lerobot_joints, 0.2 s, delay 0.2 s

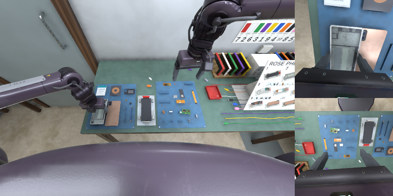R joints 132 37 -123 114 -72 28 156, 439 -164 283, -1 0 -100, -10 100 0, 92. L joints 71 63 -97 109 -70 -16 -46, 392 281 35, 0 0 -100, 1 -100 0, 73. Torso joints 771. Base. Head 0 60. Camera 121 2 662, 50 0 -87, 0 -100 0
{"right_j1.pos": 132.0, "right_j2.pos": 36.9, "right_j3.pos": -122.9, "right_j4.pos": 113.7, "right_j5.pos": -72.2, "right_j6.pos": 27.8, "right_j7.pos": 155.8, "right_grip.pos": 83, "left_j1.pos": 70.8, "left_j2.pos": 63.3, "left_j3.pos": -96.5, "left_j4.pos": 109.1, "left_j5.pos": -69.8, "left_j6.pos": -15.9, "left_j7.pos": -45.7, "left_grip.pos": 66, "t1.pos": 771.4, "forward.pos": 0.0, "left.pos": 0.0, "turn_left.pos": 0.0, "pan.pos": -0.1, "tilt.pos": 60.1}

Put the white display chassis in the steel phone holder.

{"right_j1.pos": 121.3, "right_j2.pos": 33.1, "right_j3.pos": -126.7, "right_j4.pos": 102.7, "right_j5.pos": -66.8, "right_j6.pos": 21.0, "right_j7.pos": 142.2, "right_grip.pos": 27, "left_j1.pos": 75.1, "left_j2.pos": 47.2, "left_j3.pos": -99.7, "left_j4.pos": 108.7, "left_j5.pos": -73.4, "left_j6.pos": -16.2, "left_j7.pos": -29.2, "left_grip.pos": 57, "t1.pos": 771.4, "forward.pos": 0.0, "left.pos": 0.0, "turn_left.pos": 0.0, "pan.pos": -0.1, "tilt.pos": 60.1}
